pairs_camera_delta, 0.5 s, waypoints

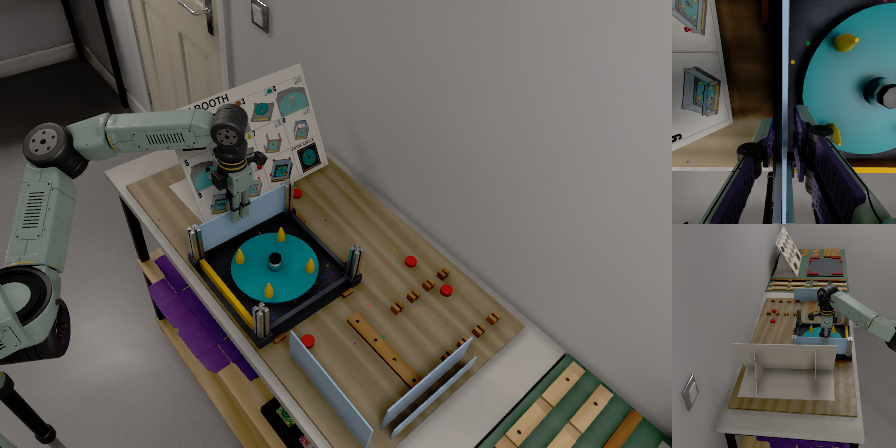R -237 -34 1206, -9 67 74, 65 61 -46, 18. Base. Camera 1023, 9 -67 -74

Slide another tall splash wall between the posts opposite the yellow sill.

position x=+18 y=-24 z=-50 rotation rx=+0.1 ry=-0.1 rz=+0.1
